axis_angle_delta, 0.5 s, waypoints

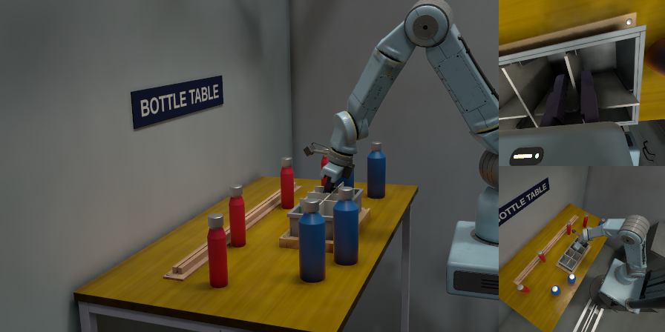R 509 14 87, 33 0 -94, 0 -100 0, 19. Base. Camera 89 1539 515, 38 -90 -22, -92 -38 -4

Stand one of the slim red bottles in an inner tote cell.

position: 3.2 -2.6 8.2; rotation: 0.02 -0.28 0.96 4.5; gripper: 4.7
base: 0.0 0.0 0.0
